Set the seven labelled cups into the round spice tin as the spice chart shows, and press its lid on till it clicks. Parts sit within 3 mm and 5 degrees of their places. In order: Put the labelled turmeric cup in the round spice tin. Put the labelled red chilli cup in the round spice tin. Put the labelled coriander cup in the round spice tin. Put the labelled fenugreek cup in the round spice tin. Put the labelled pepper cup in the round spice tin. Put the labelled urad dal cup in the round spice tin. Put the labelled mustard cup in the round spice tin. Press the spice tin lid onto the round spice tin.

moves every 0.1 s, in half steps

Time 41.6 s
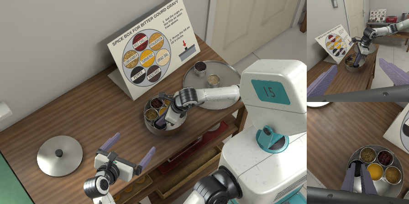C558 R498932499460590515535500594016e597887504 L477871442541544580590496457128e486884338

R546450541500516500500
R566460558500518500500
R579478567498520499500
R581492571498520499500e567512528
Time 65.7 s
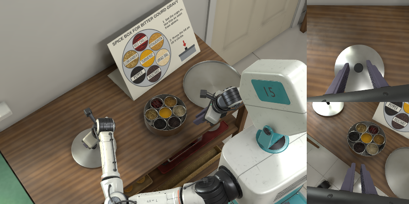C558 R535918491459590518540500592016e621887516 L426934477468590528564500577052e465878386

L500504500
hold
hold
L500512500
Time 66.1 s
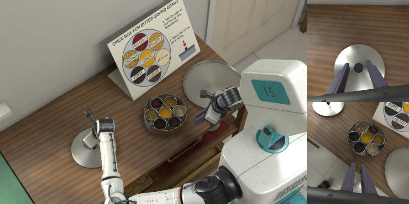C558 R535918491459590518540500592016e621887516 L426934477467590528564500577052e465878386

L500528500
L500540500
L500542500
L500534500
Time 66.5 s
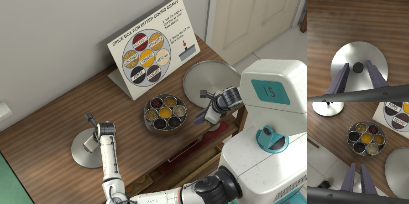C558 R535918491459590518540500592016e621887516 L426943477467590527564500577052e466880386

L500522500
hold
L500502500
L500500500500500500462
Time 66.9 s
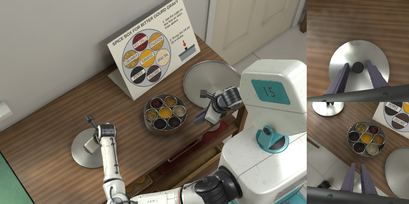C558 R535918491459590517540500592016e621887516 L426945477467590528564500577052e466881386

hold
hold
hold
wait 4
L500488500500502500500
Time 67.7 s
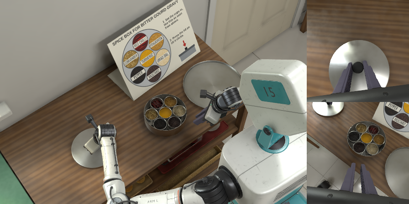C558 R535918491459590517540500592016e621887516 L426945477467590528564500577031e466881386

L502476501500506500500
L504456505500508500500
L515440506500512500500
L531424514500516500500
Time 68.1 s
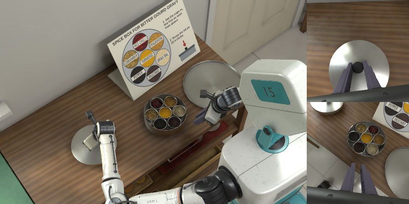C558 R535918491460590517540500592016e621887516 L428936478469590529569500573031e465878385

L548422521500520500500
L568444531500520500500
L585472537500520500500
L595490540500522500500
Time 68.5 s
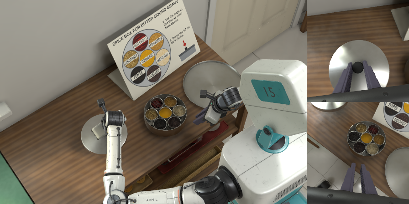C558 R535918491460590518540500592016e621887516 L442924484473590534579500562031e464876388

L597496541500522500500
L597500541500520500500
L598500542501520498500
L597498541501522498500
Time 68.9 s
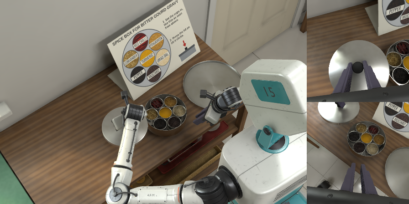C558 R535918491460590518540500592016e621887516 L463924493479590537587500549031e466879395

L595498540500522500500
L598500539500522500500
L596500538501520498500
L582502535501518498500
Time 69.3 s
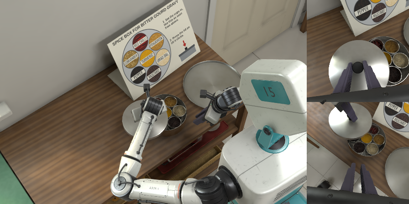C558 R535918491460590518540500592016e621887516 L484924502485590540594500534031e469882406

L565504527500514500500
L544508517500510500500
L527508509501506498500
L511506504
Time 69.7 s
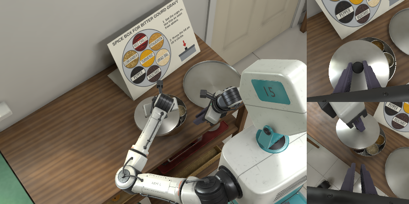C558 R535918491460590518540500592016e621887516 L495926506489590541596500526031e472883412

L503502502500502500500
hold
L500498500500500500500
L502498501
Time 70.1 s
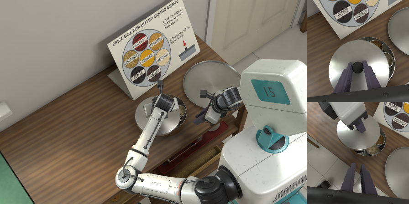C558 R535918491459590517540500592016e621887516 L495926506489590541597500526031e472883412

L511498509
L519498518
L528500528
L530504532
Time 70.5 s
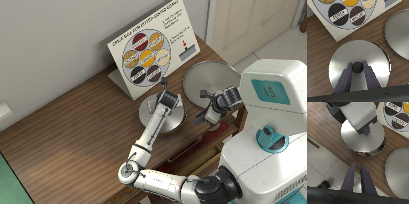C558 R535918491460590518540500592016e621887516 L499926510489590541597500526031e475884416

L527508525
L519510518
L508512510
L503514502
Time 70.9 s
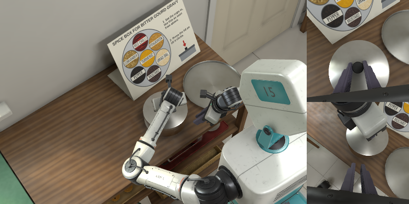C558 R535918491460590518540500592016e621887516 L503929514489590541597500526031e478885421

L501516498
L500516500
L500518500
L500522500
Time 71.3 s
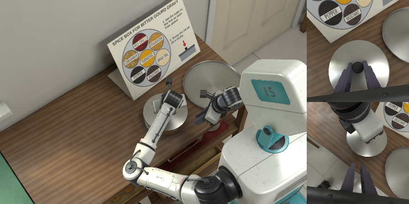C558 R535918491459590518540500592016e621887516 L503932514489590542597500526031e478886420

L501526498
L501536498
L501536498
L501536498
hold
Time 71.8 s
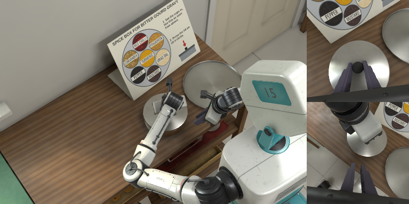C558 R535917491459590518540500592016e621887516 L503933514489589543597500526031e478887419

hold
L501522498
L500510500
L500500500
L500492500
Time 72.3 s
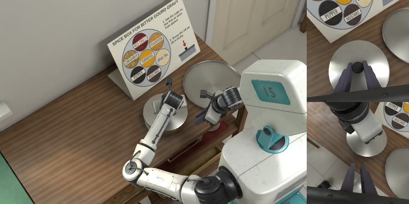C558 R535918491460590518540500592016e621887516 L503933514489590542597500526031e478887420

L500490500
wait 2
L500492500
L500498500500500500521
hold
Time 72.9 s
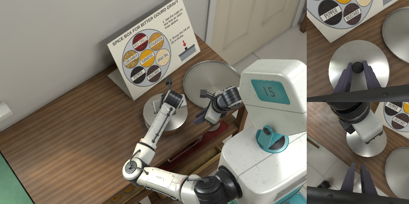C558 R535918491459590517540500592016e620887516 L503933514489590541597500526031e478886420

hold
hold
hold
L501504498
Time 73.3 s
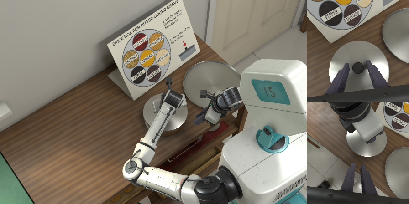C558 R535918491459590518540500592016e621887516 L503932514489590542597500526052e478886420

L501502498500500500540
L501492498500500500540
L499480497500500500527
L495460492
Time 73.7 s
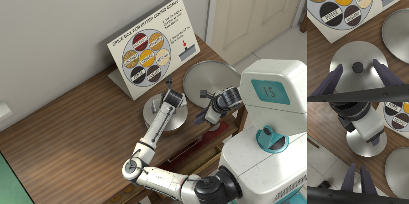C558 R535918491459590517540500592016e621887516 L503930514489590542597500526092e478885420

L490444485
L484430472
L474422457
L468424444
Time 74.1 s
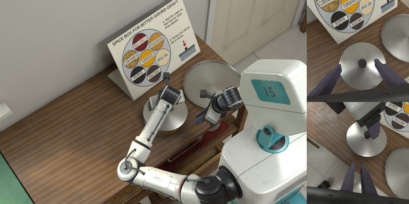C558 R535918491459590517540500592016e621887516 L499915508489590542597500526100e473879417

L465432437e472476458
L466448440
L471462450
L479476464
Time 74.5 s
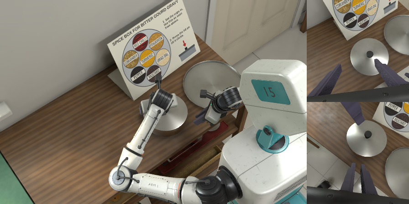C558 R535918491459590517540500592016e621887516 L492903496489590542597500526100e467875408

L486486476
L493494489
L498498496
hold
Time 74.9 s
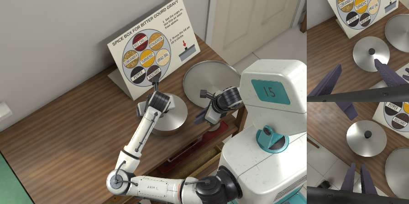C558 R535918491459590517540500592016e621887516 L491901493489590542597500526100e466874405

hold
R519488511500500500540
R541476524500500500540e544474524
R561466534500500500540e564458533
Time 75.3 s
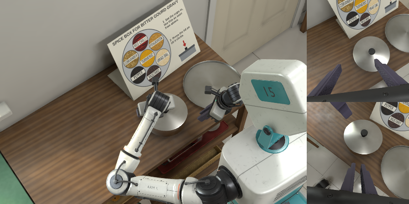C558 R541914494459590518540500592022e625885518 L491901493489590542597500526100e466873405

R566464537500500500540e570460527
R558468532500500500540e563476516
R544474524498500499540
R523488512499500497540
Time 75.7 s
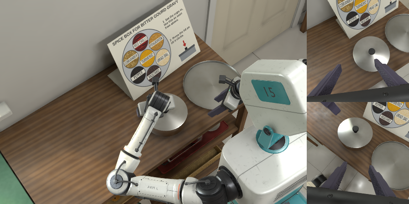C558 R552908500459590517540501592066e639879522 L491901493489590542597500526100e466874405

R507496504501500498533
hold
hold
hold
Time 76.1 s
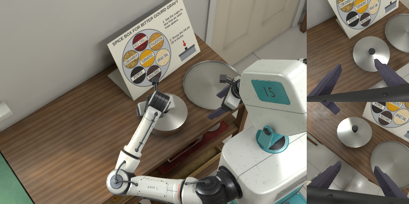C558 R553908501460590518540500592099e639878523 L491901493489590542597500526100e466874405

hold
hold
hold
hold
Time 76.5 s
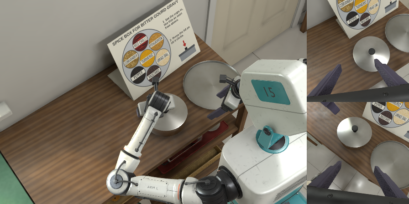C558 R553908501460590518540500592099e639878523 L491901493489590542597500526100e466874405

done
